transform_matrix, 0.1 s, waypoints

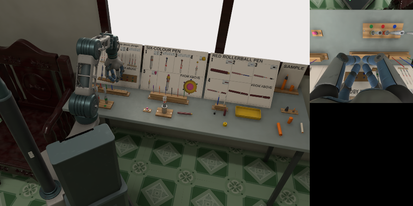R 511 -378 158, -1 1 -100, 100 4 -1, 15, tips 0 -17 157, 17 0 158, 0 17 158, -17 0 158. Base. Camera -788 61 1181, 64 -36 -68, -49 -87 -1
matrix: -0.042 0.999 -0.007 0.511 0.999 0.042 0.008 -0.378 0.009 -0.007 -1.000 0.158; gripper: 0.015; thumb: 0.000 -0.017 0.157; index: 0.017 0.000 0.158; middle: 0.000 0.017 0.158; ring: -0.017 0.000 0.158
base: 0.000 0.000 0.000

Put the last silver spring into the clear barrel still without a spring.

matrix: -0.042 0.999 -0.002 0.510 0.999 0.042 0.002 -0.401 0.002 -0.002 -1.000 0.142; gripper: 0.017; index: 0.018 0.000 0.158; middle: 0.000 0.018 0.158; ring: -0.018 0.000 0.158
